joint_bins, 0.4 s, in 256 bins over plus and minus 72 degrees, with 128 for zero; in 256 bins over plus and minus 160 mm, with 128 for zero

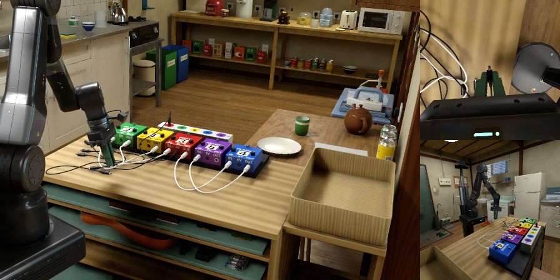R joints -27 32 113 -25 37 112, 444 68 74, 11 -23 -97, -90 -43 -1, 11. Torso joints 449. Base. Camera -536 -970 720, 77 52 -37, 57 -82 5

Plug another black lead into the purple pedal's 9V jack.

156 125 129 127 119 86 0 128 128 128 128
